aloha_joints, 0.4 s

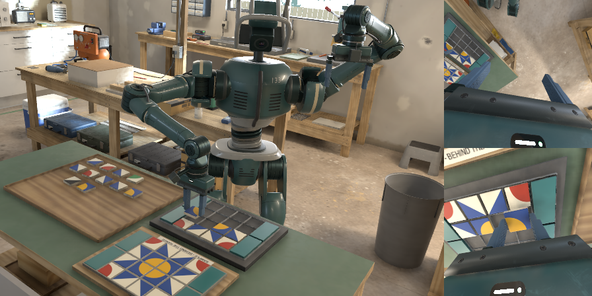R joints 90 43 -106 93 -91 75 87, 488 -220 65, -1 0 -100, -60 -80 0, 47. L joints 157 47 -118 99 -45 107 -132, 349 242 458, 1 0 -100, 0 100 0, 110. Torso joints 424. Base. Camera 1681 -238 750, -93 7 -37, 5 100 7
[2.737, 0.813, -2.064, 1.727, -0.780, 1.866, -2.305, 1.00, 1.575, 0.759, -1.847, 1.631, -1.580, 1.301, 1.521, 0.43, 0.424, 0.000, 0.000, 0.000]

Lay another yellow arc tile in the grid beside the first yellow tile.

[2.737, 0.814, -2.064, 1.727, -0.780, 1.866, -2.304, 1.00, 1.533, 0.616, -1.832, 1.527, -1.586, 1.286, 1.576, 0.39, 0.424, 0.000, 0.000, 0.000]
